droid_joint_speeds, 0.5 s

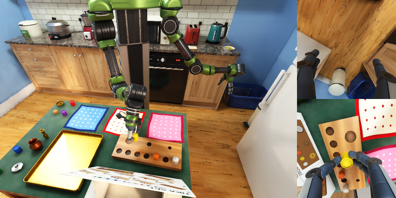R joints -9 22 105 -27 -96 -146, 605 -189 921, -1 0 -100, -81 59 1, 19, tips 0 -20 144, 12 13 146, -12 20 147. L joints 65 31 64 -38 -110 -74, 253 740 772, 0 0 -100, -100 0 0, 126, tips 0 75 145, 12 -74 147, -12 -74 147. Torso joints 561. Base. Camera 1066 -264 1534, -74 25 -63, 32 95 0

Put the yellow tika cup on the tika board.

[-0.19, 0.40, -0.75, -0.01, 0.31, 0.16, 0.98, 0.000, 0.000, 0.000, 0.000, -0.009, -0.003, 0.000, 0.002, 0.001, 0.00, 0.00, 0.00, 0.00, 0.00, 0.00, 0.00, 0.000, 0.000, 0.000, 0.000, 0.000, 0.000, 0.000, 0.000, 0.000, 0.000, 0.000, 0.000, 0.000]
